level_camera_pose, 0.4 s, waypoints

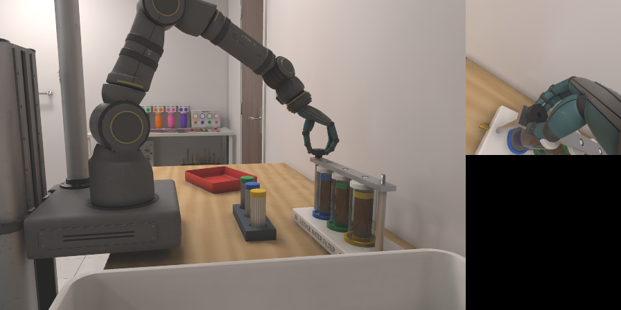R 216 139 943, -1 100 0, 99 1 -11, 27, tips 13 19 104, 20 59 106, 5 58 106. Base. Camera 328, 0 16 99, 100 0 0
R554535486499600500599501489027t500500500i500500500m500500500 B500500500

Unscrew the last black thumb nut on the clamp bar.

R554535486500600499581501558012t500514496i499493499m501493497
